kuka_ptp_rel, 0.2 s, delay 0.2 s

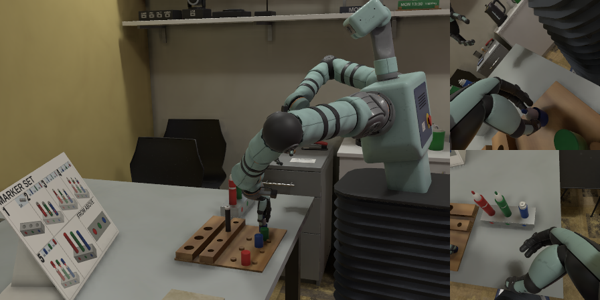R joints 105 55 -98 123 -109 47 -72, 395 2 172, -46 62 -64, 77 -8 -63, 44, tips 13 11 104, 20 68 105, 6 67 105. L joints 55 90 -78 121 -77 36 108, 360 264 41, 0 0 -100, -13 99 0, 22, tips 13 -22 105, 20 -57 105, 6 -56 105. Torso joints 195. Base. Camera -231 1541 610, 48 -85 -24, -88 -48 -3

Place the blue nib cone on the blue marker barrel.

R: GRIP(43.5)
L: PTP_REL {A1 -0.01, A2 -0.01, A3 0.01, A4 -0.04, A5 0.05, A6 0.02, A7 -0.06}
L: GRIP(0.1)
L: SET_thumb({thumb_x 0.1, thumb_y -0.3, thumb_z 0.1})
L: SET_index({index_x 0.0, index_y 2.0, index_z 0.0})
L: SET_middle({middle_x 0.0, middle_y 1.0, middle_z 0.0})
